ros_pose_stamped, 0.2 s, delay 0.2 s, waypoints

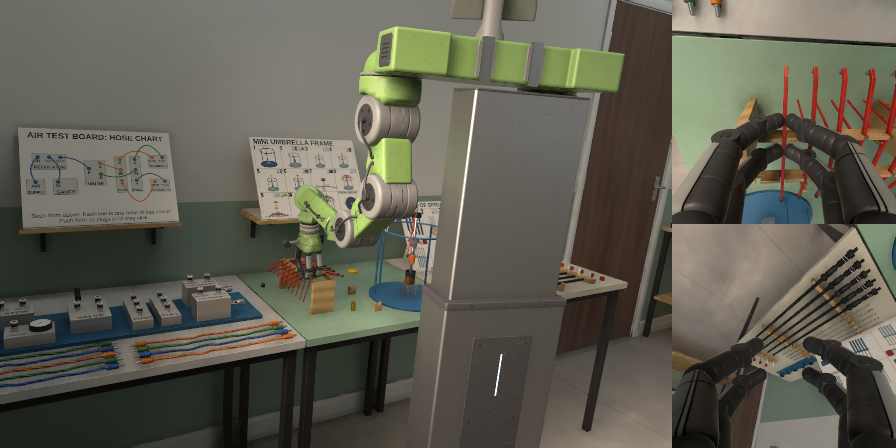R 428 -519 378, 35 -31 -88, 53 84 -9, 39, tips 18 -28 147, 18 27 146, -18 27 146, -18 -27 146. L 510 253 112, 11 -7 -99, 96 27 9, 0, tips 18 8 146, 18 -7 146, -18 -7 146, -18 7 146. Base. Camera -1026 612 639, 94 -27 -22, -26 -96 7
right_pose: {position: {x: 0.4284, y: -0.5188, z: 0.3783}, orientation: {x: 0.259, y: 0.935, z: -0.107, w: 0.215}}
right_gripper: {position: 0.0394}
right_thumb: {thumb_x: 0.0184, thumb_y: -0.0280, thumb_z: 0.1466}
right_index: {index_x: 0.0184, index_y: 0.0275, index_z: 0.1464}
right_middle: {middle_x: -0.0184, middle_y: 0.0275, middle_z: 0.1464}
right_ring: {ring_x: -0.0184, ring_y: -0.0275, ring_z: 0.1464}
left_pose: {position: {x: 0.5098, y: 0.2532, z: 0.1117}, orientation: {x: 0.605, y: 0.794, z: 0.007, w: 0.063}}
left_gripper: {position: 0.0000}
left_thumb: {thumb_x: 0.0182, thumb_y: 0.0076, thumb_z: 0.1462}
left_index: {index_x: 0.0184, index_y: -0.0069, index_z: 0.1463}
left_middle: {middle_x: -0.0184, middle_y: -0.0071, middle_z: 0.1459}
left_ring: {ring_x: -0.0184, ring_y: 0.0074, ring_z: 0.1461}
base: {forward: 0.0000, left: 0.0000, turn_left: 0.000}

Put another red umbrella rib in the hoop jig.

right_pose: {position: {x: 0.4289, y: -0.5194, z: 0.3777}, orientation: {x: 0.259, y: 0.935, z: -0.106, w: 0.217}}
right_thumb: {thumb_x: 0.0184, thumb_y: -0.0281, thumb_z: 0.1467}
right_index: {index_x: 0.0184, index_y: 0.0282, index_z: 0.1470}
right_middle: {middle_x: -0.0184, middle_y: 0.0282, middle_z: 0.1470}
right_ring: {ring_x: -0.0184, ring_y: -0.0282, ring_z: 0.1470}
left_pose: {position: {x: 0.5105, y: 0.2487, z: 0.1295}, orientation: {x: 0.609, y: 0.790, z: 0.003, w: 0.065}}
left_thumb: {thumb_x: 0.0182, thumb_y: -0.0044, thumb_z: 0.1406}
left_index: {index_x: 0.0184, index_y: 0.0119, index_z: 0.1368}
left_middle: {middle_x: -0.0184, middle_y: 0.0097, middle_z: 0.1373}
left_ring: {ring_x: -0.0184, ring_y: -0.0109, ring_z: 0.1367}
base: {forward: 0.0003, left: -0.0001, turn_left: 0.000}
